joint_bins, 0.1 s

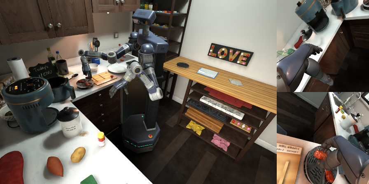R joints -27 75 78 51 -38 -109 -117, 565 -82 107, -1 1 -100, -18 98 1, 29, tips 15 22 125, 24 66 126, 6 67 126, -10 43 56, -22 42 51. L joints 97 47 -46 121 65 -106 -6, 332 414 210, 0 0 -100, -100 0 0, 96, tips 15 12 123, 21 -106 124, 4 -106 125, -13 -107 122, -28 -104 102. Torso joints 679. Base. Camera 439 1274 818, -23 -79 -56, -97 25 5

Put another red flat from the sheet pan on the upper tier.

127 125 128 128 130 131 126 39 128 128 128 128 128 128 128 128 128 128 128 128 128 128 128 128 128 128 128 128 128 128 255 128 128 128 128 128 128 128 128 128 128 128 128 128 128 128 128 128 128 128
